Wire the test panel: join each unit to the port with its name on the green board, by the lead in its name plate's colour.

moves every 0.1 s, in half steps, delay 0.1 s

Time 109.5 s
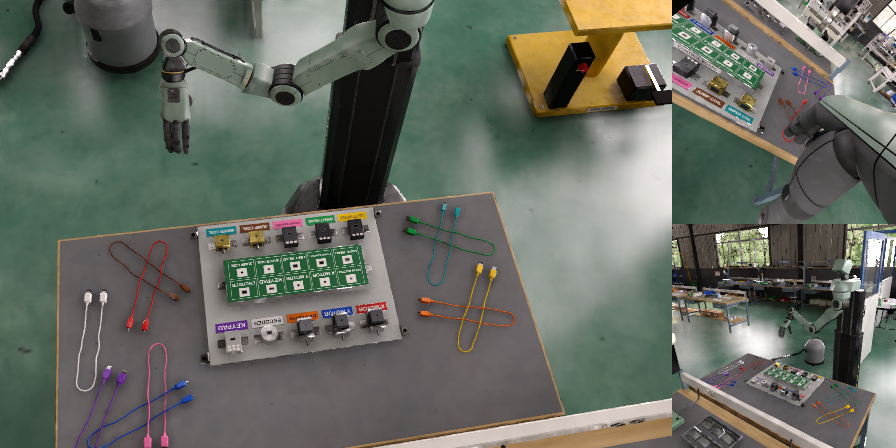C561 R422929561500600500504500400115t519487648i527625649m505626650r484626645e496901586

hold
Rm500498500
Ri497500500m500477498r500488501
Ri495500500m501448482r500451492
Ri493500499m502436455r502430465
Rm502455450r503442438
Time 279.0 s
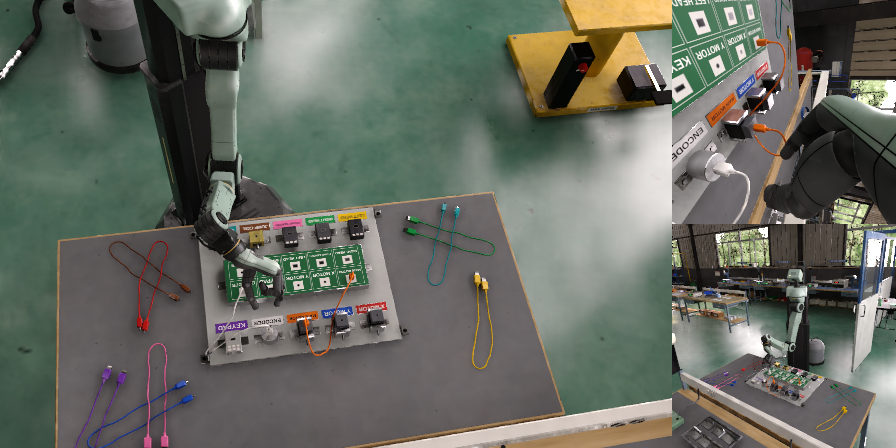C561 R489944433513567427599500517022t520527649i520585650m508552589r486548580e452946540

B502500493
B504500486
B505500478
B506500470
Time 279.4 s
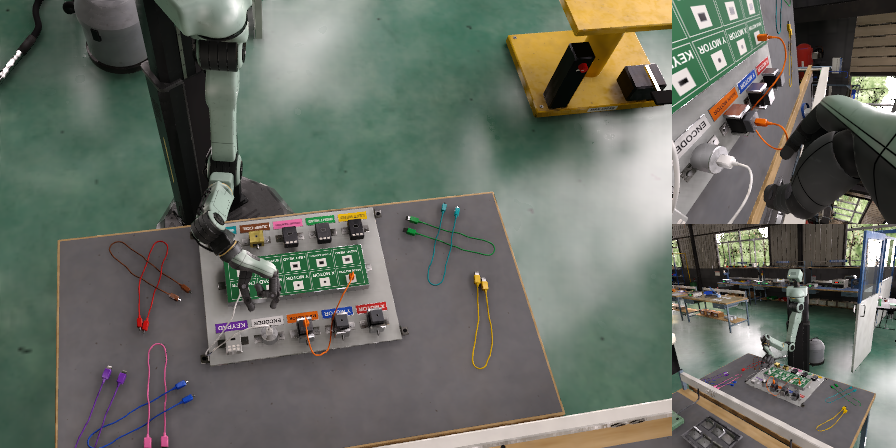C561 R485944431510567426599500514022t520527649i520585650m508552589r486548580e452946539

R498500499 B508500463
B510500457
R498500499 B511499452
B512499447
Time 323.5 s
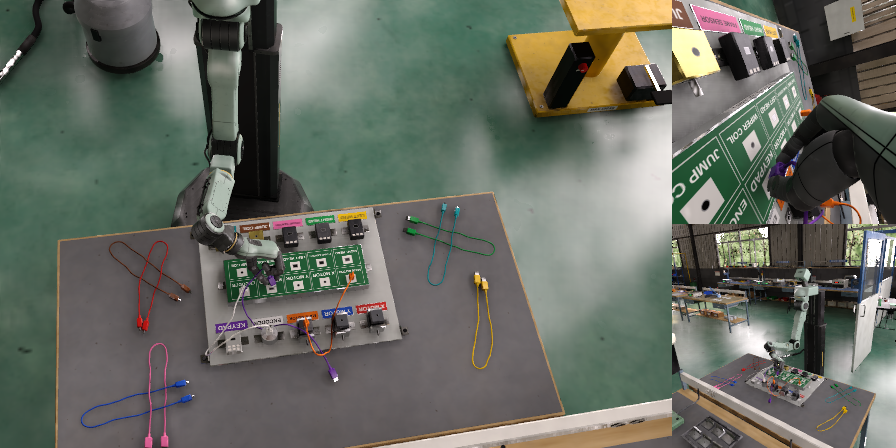C561 R490971464528583451592491538005t519538648i521572650m508552587r486549577e451946559

R500492494514504503500t501511497i502489497m500500496r500501497
R503488490524508506500t501513496i502487496r500500497
R503490486528510506500t501513497m500500496r500501497
R503494488528508506500m500500496r500501497
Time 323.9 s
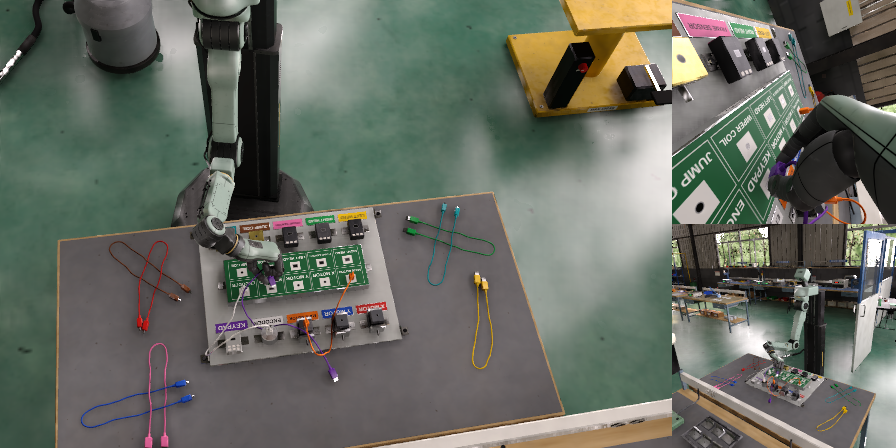C561 R490970463525588459594489534003t519539648i521571650m508552582r486549573e451945554

R503496488528508506500r500501497
R503496488526510506500m500500497r500501497
R503496488526510506500
R503496488526510506500m500501498r500501498
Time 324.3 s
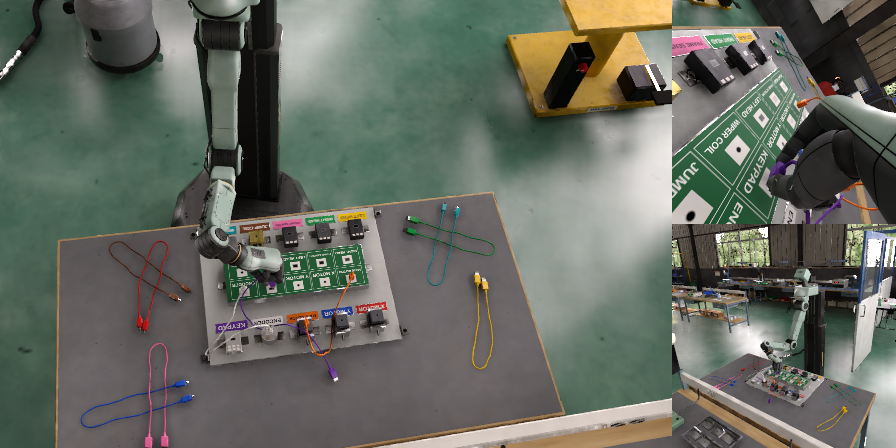C561 R491970461518596477596488524003t519539648i521571650m508552578r486551569e452941544

R501496488528508506500
R501498490524506506500
R503502492516504503500
R502506496510500501500
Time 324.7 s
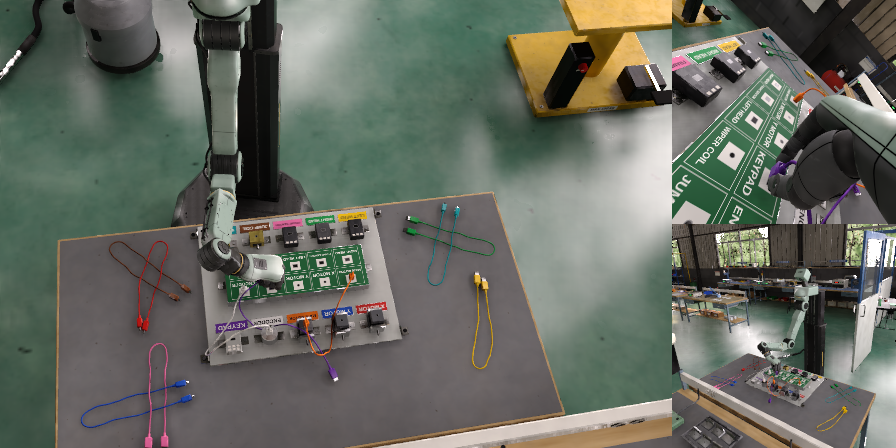C561 R491969459513599495598488516004t519539648i521571650m508553576r486552567e453936535

R500506496506500500500
hold
R496504498
R494504500502500502500
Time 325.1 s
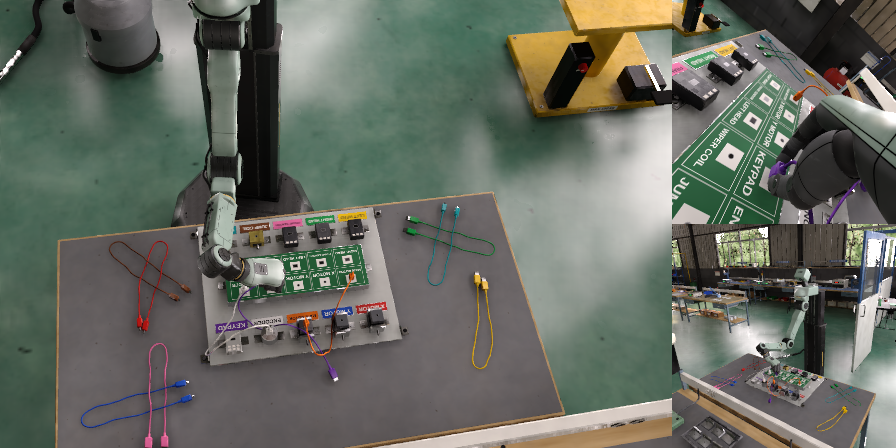C561 R491970459512599501598488515004t519539648i521571650m508554576r486552567e453934532

R494504500
R496502498502498502500
R502502498503498508500
R508504499501500514500
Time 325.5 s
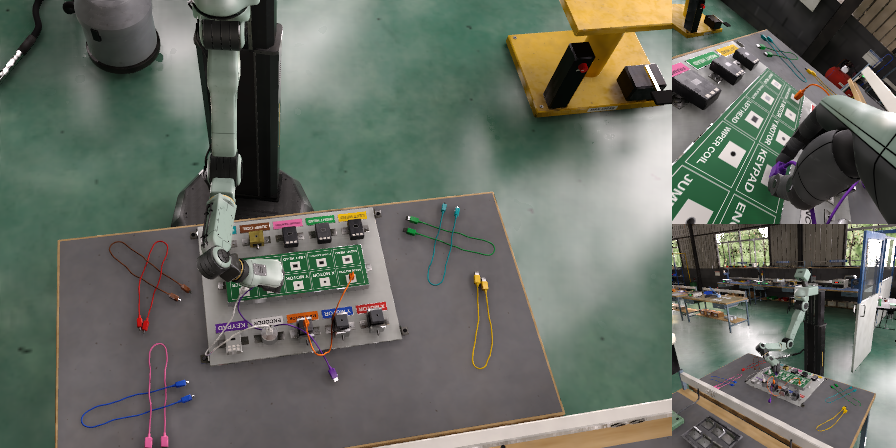C561 R490970459511599502598489515004t519539648i521571650m508554576r486552567e453934531

R510504501499500516500
R510504503499500514500
R506506500499500508500
hold
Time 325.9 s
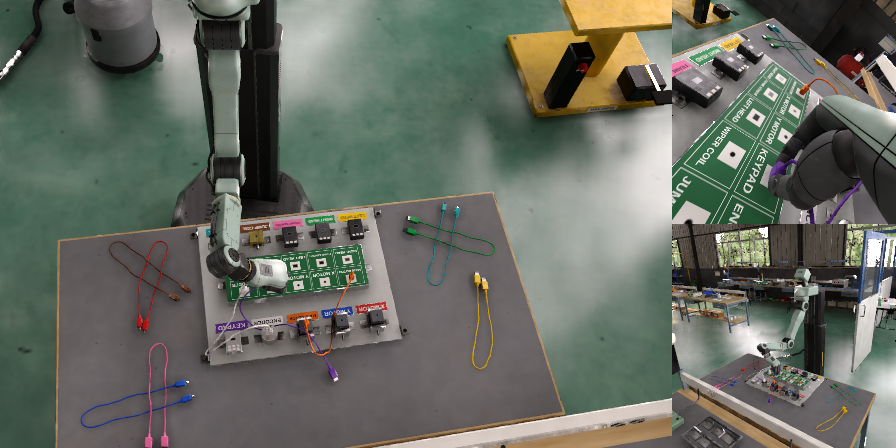C561 R491970459501600503599498515004t519539649i521571650m508554576r486552567e456933530

hold
hold
R502504500t501511497i502489497m500501499
R500502500498500500500t501509498i501491498
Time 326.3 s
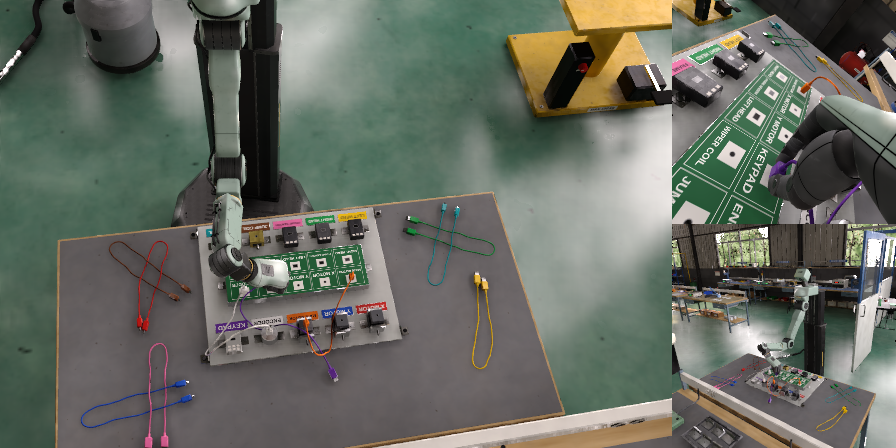C561 R491970459499600503599500515004t519539649i521571650m508554576r486552567e456933530

R500502502488500497500t501508498i501492498
R500504504478500494500t501507498i501493498
R500502506472500494500t501506498m500499501r500500501
R500504504472500496500t501506499m500499502r500499502
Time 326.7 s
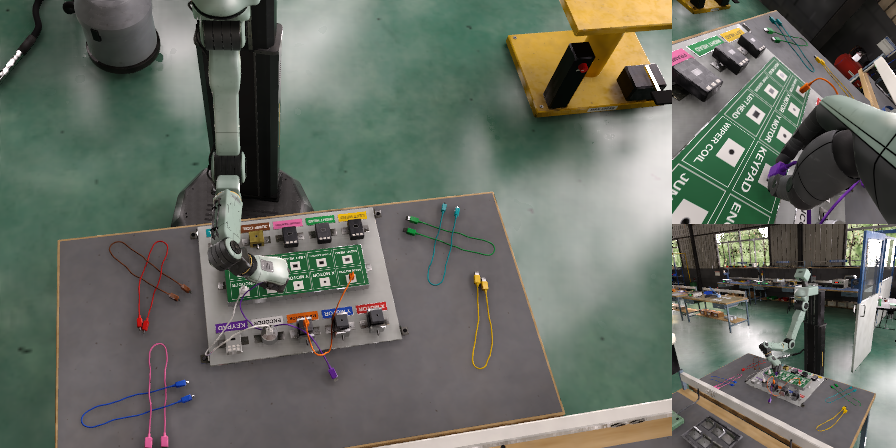C561 R491970459502600492599500515005t519539649i521571650m508554576r486552567e456936535

R500504504472500496500i501494499m500499503
R500504504472500494500t500506499m500500503r500499502
R498504504472500494500i500495499m500500503r500499502
R498504504474500496500i500494498
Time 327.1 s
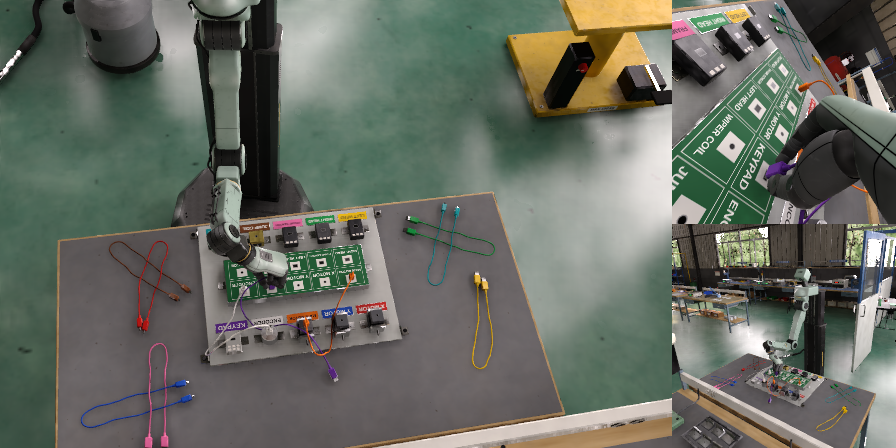C561 R491970459505596471599499515004t520539649i522572651m508553578r486550570e454941545

R500502502484500497500m500500502r500500502
R500502500i501493498m500500502
hold
Rm500500502
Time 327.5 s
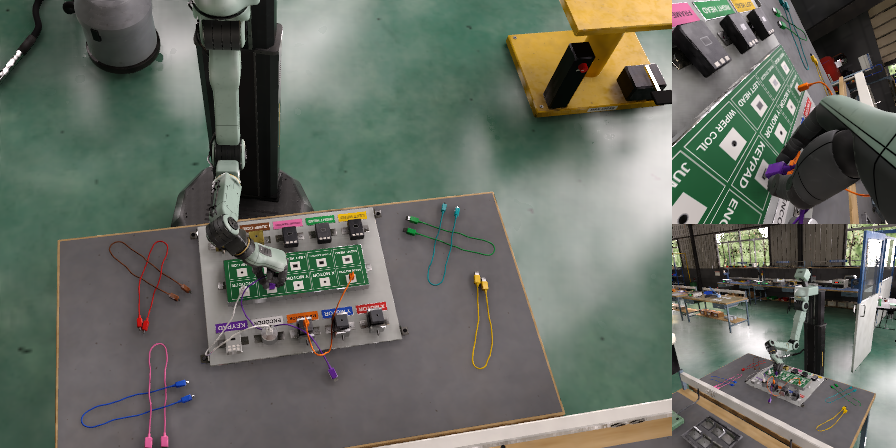C561 R491970459507592462599499515004t520539649i521572651m509553580r486550572e454944552

R500502500498500500500
R498504500486500497500
R498504502474500496500i501494498
R496506504468498496500
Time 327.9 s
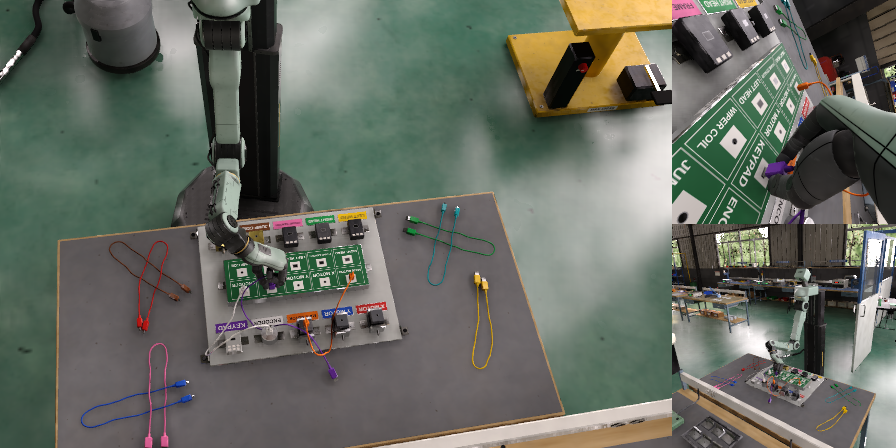C561 R491970459508589456599498515004t520539649i521572651m509553580r486550572e454945554

R496506502466498493500
R498506502468500494500
R498506502470500496500
R498504502480500497500
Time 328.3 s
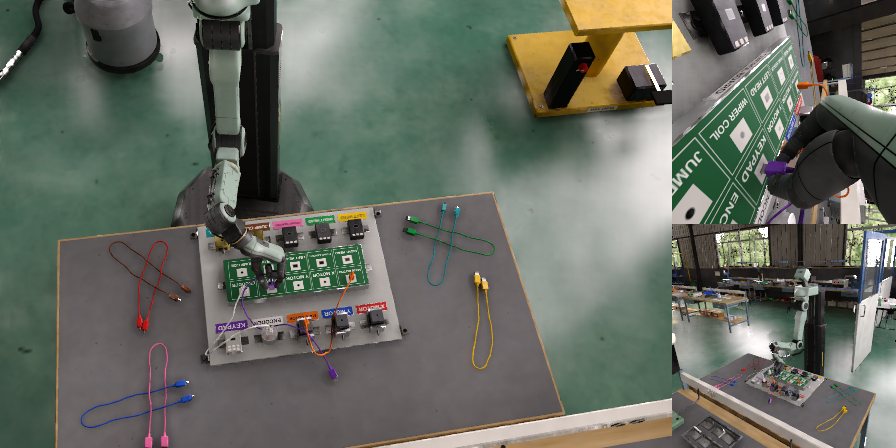C561 R491971459512576437599498517004t520539649i521572650m508553581r486550572e453948567

hold
hold
hold
R502502496500498500500t500507498i501492498m500500501r500499501
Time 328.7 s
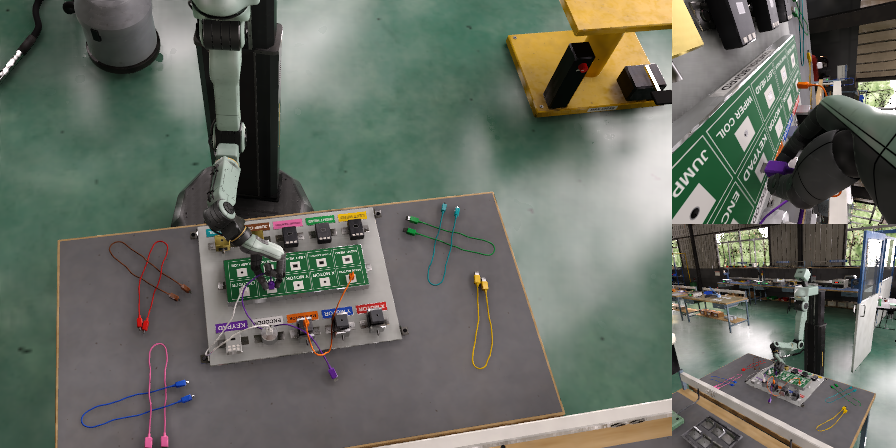C561 R491971459513573432599498517004t520539649i521572650m508553581r486550572e452949571

R504502496500496500500t500510497i502488497m500500499r500499500
R502504496t500513497i502486496m500500497r500501498
Rr500501497
R500504496m500500497r500501497
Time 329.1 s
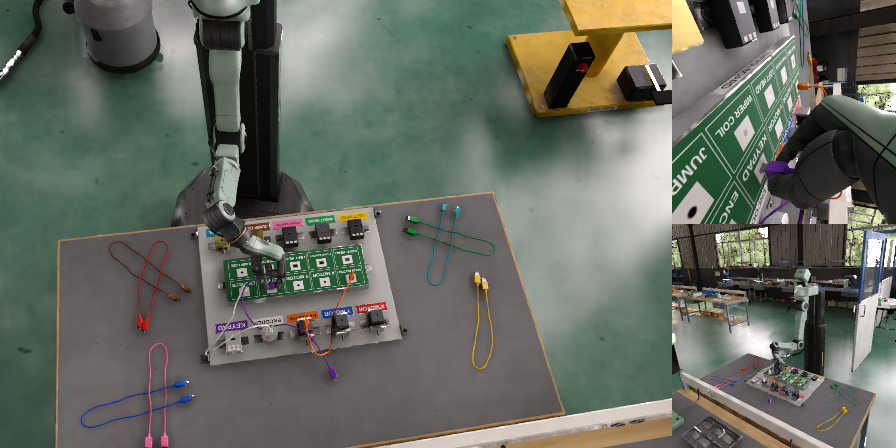C561 R491971459514573433598498518004t520539649i521571650m508553580r486550571e452949571

Rt501513496m500501497r500501497
hold
hold
hold
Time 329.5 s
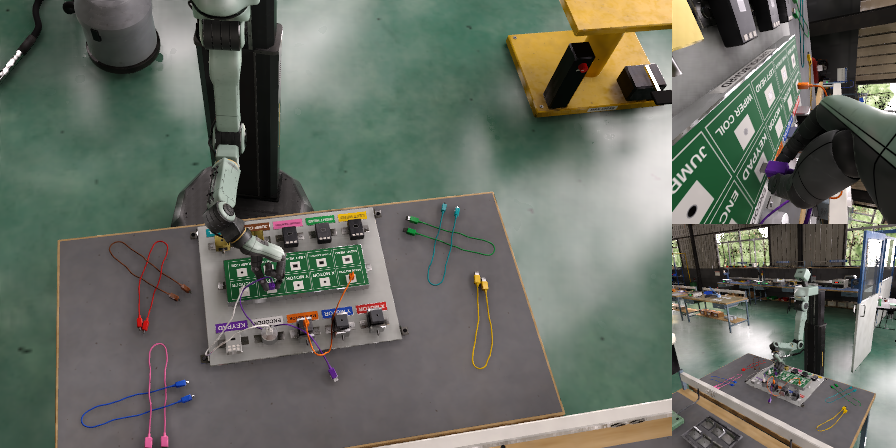C561 R491971458514573433598498518004t519539649i521571650m509554576r486551568e452949570

R500504500t502517495i503483494
R498506502t502518495i503482494
R498506500
R500508496
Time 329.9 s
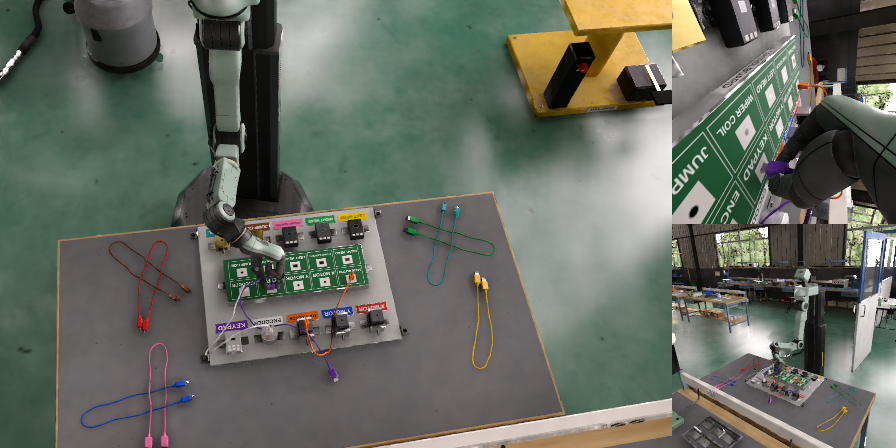C561 R491971459514572433598498518003t519540649i521571651m509554576r486551568e452949571

hold
R498506500
hold
hold
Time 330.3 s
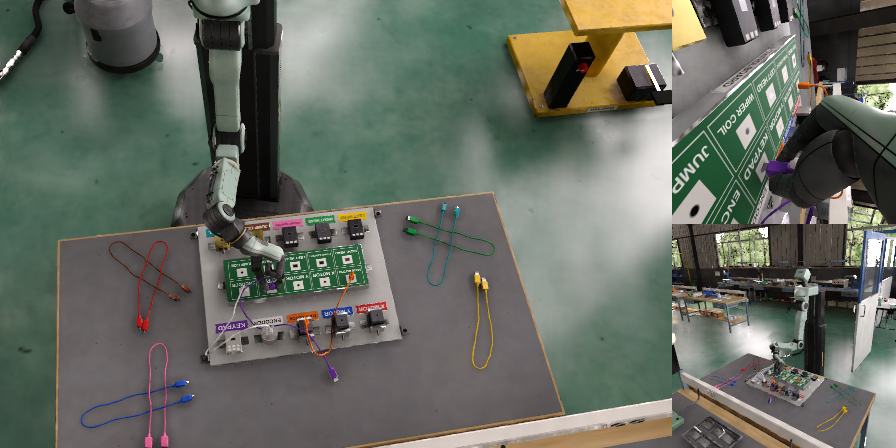C561 R491971458514572433598497518003t518541649i521572651m509554576r486551568e452949570

hold
R498508502t503521493i504476491
R498510502t504522492i505475490
Rt504523492
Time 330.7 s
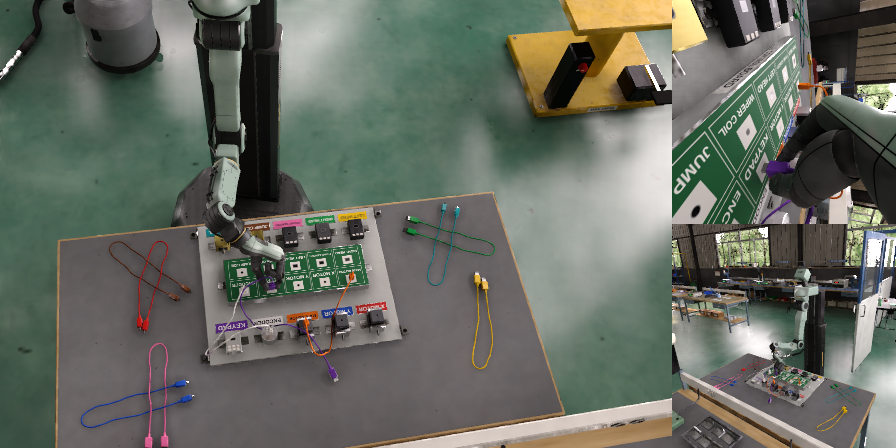C561 R491971459515572432598497518003t518541649i521571651m509554576r486551568e452949571

R496512498i504475490
R494514500
R494514502
hold
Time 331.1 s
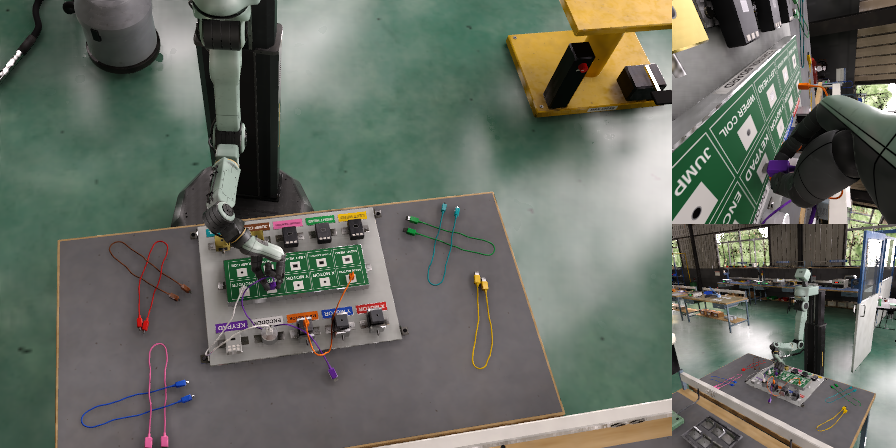C561 R491972459515572432598497518001t517543648i524573651m509554576r486551568e452949571

hold
R494514502t505526489i503468486
R492514501500502502500t506528489i504467486
R492516499502504502500i504466485
